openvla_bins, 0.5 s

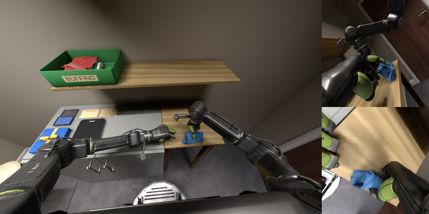R 193 180 644, 19 96 21, 2 -21 98, 7, tips 15 32 124, 16 63 125, 7 45 63, -10 43 56, -22 42 51. L 75 176 621, 72 33 61, -66 60 46, 0, tips 21 -44 80, 17 -47 124, 6 -43 74, -10 -40 66, -22 -38 60. Base. Camera 1441, 0 -67 -75

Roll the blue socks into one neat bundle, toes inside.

128 126 131 90 132 124 0 128 128 128 128 128 128 128 128 128 128 128 128 128 128 128 128 128 128 128 128 128 0 128 128 128 128 128 128 128 128 128 128 128 128 128 128 128 128 128 128
